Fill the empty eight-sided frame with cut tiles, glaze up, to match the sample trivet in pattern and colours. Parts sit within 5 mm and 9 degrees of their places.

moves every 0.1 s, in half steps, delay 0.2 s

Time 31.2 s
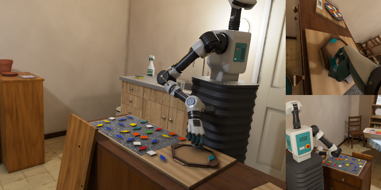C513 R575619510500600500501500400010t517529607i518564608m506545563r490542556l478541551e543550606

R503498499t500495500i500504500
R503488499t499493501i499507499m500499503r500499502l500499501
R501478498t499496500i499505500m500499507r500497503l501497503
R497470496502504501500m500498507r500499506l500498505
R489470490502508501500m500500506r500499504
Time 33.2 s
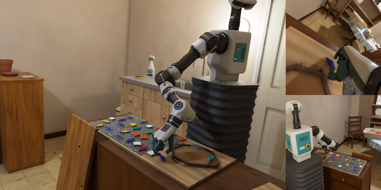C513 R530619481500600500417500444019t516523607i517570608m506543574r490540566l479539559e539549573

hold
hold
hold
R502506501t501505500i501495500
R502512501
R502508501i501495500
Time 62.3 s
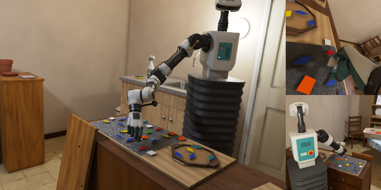C513 R503613512500600500511500401018t517523607i517568608m507544566r490540559l479539553e528548610

R619498481500512500500m500501498r499501499l500501499
R628498481500512500500
R626496480500512500500
R616496482500510500500r500501499l500501499
R606498484500508500500
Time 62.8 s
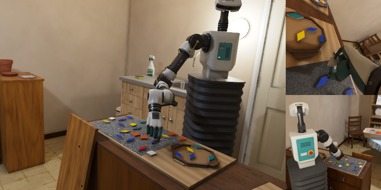C513 R532612508500600500501500400018t517523607i517568608m507545563r490542557l478541552e546562611

R587504487500508500500
R567508491500506500500
R543512495500504500500
R526516497
R512514499
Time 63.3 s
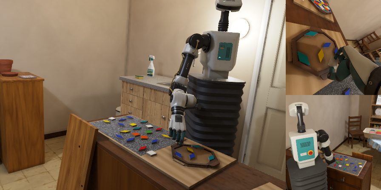C513 R554614504500600500494500400018t517523607i517568608m507545563r490542556l478542551e565568608

R504506500
R501500503
hold
hold
hold
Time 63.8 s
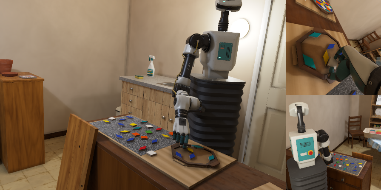C513 R556617504500600500493500400018t517523607i517568608m507545563r490542556l478542551e567569608

R502498501
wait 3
R502498501500498500500
R500502500500496500500
R500506500
R502508501
R502504501
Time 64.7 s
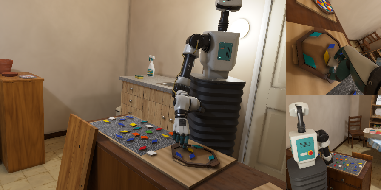C513 R556618504500600500495500400018t517523607i517568608m507545563r490542556l478542551e567569607

R502500501
hold
hold
R502498501t499504498i501494498
R502500501t499501499i500498499
Rt500499500i500501500
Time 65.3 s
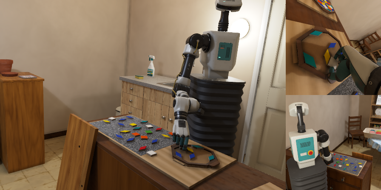C513 R556619504500600500495500400018t517523607i517568608m507545563r490542556l478542551e567569607

R502496501t500496500i500503500
R502486501t499494501i500505500
R501476503t499494500i499507500m500499505r500500503l500498504
R496470504t500498500i499505500m500498507r500499504l500499503
R488470510500498500500t500500499m500499507r500498507l501498506
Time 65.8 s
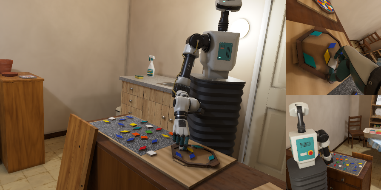C513 R556617504500600500495500400027t516518607i517574608m507544564r490542557l478541552e567569607

R465478525500496500500m500500506r500500504l501500503
R442488540500494500500r500500503l500500503
R420494554500492500500i500499500r500500502l500500502
R404496564500490500500m500500501r500500502
R397496567500490500500r500500502
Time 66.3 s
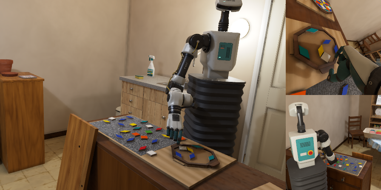C513 R544613512500600500499500400027t516518606i516576608m507543573r490541564l478540558e552565616

R397496567500490500500l501500501
R406496563500490500500r500499501
R416498557500492500500r500499501l500499501
R430506546500494500500l500499501
R446514536500496500500
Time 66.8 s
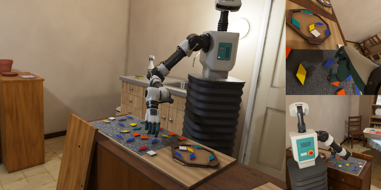C513 R519613528500600500508500400027t516518606i516576608m507543574r490540566l479539559e523545630

R466524523
R483528512502498501500
R494522504
R499512502
R502504501
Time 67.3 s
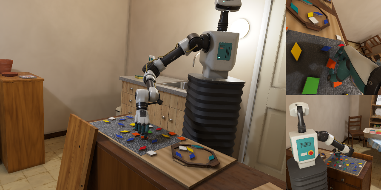C513 R510619534500600500511500401027t516518606i516576608m507543574r490540566l479539560e520542631

hold
hold
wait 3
R504496497
hold
hold
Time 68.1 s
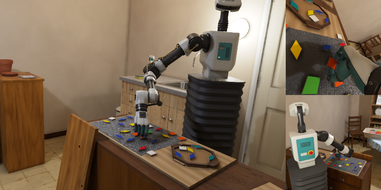C513 R510620534500600500510500401027t516518606i516576608m507543574r490540566l479539560e521542631

hold
R502508501t501505500i501495500
R504514502
R504510502i500495500
Rt500502500i500495500
Ri501495500
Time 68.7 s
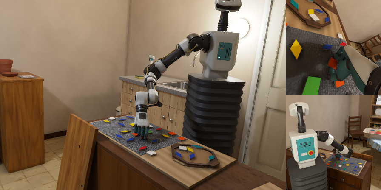C513 R510622534500600500510500401021t517522606i517571608m507543574r490540566l479539560e523544631

Rt499498500i500499499
Rt500501499i501498498m500500499r500500498l500501498
Rt500504498i500496497m500500497r500500497l501500497
Rt500505498r500500497l501501497
R502494501t501506499i501493499m500500497r500500497l501501497
